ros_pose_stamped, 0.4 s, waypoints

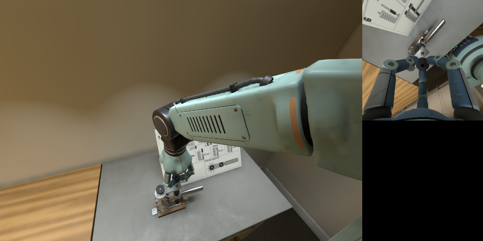R 292 124 1088, -1 0 -100, -98 -18 1, 22, tips 0 -18 146, 16 9 145, -18 10 146. Base. Camera 54 184 1534, 74 -24 -63, -30 -95 0
pose: {position: {x: 0.2921, y: 0.1241, z: 1.0883}, orientation: {x: 0.767, y: -0.642, z: -0.001, w: 0.003}}
gripper: {position: 0.0222}
thumb: {thumb_x: 0.0000, thumb_y: -0.0182, thumb_z: 0.1456}
index: {index_x: 0.0159, index_y: 0.0093, index_z: 0.1454}
middle: {middle_x: -0.0180, middle_y: 0.0103, middle_z: 0.1460}
base: {forward: 0.0000, left: 0.0000, turn_left: 0.000}

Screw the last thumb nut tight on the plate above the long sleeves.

pose: {position: {x: 0.2925, y: 0.1253, z: 1.0714}, orientation: {x: 0.765, y: -0.644, z: -0.002, w: 0.003}}
gripper: {position: 0.0078}
thumb: {thumb_x: 0.0000, thumb_y: -0.0044, thumb_z: 0.1387}
index: {index_x: -0.0005, index_y: 0.0007, index_z: 0.1364}
middle: {middle_x: 0.0016, middle_y: -0.0012, middle_z: 0.1342}
base: {forward: 0.0001, left: 0.0000, turn_left: 0.000}
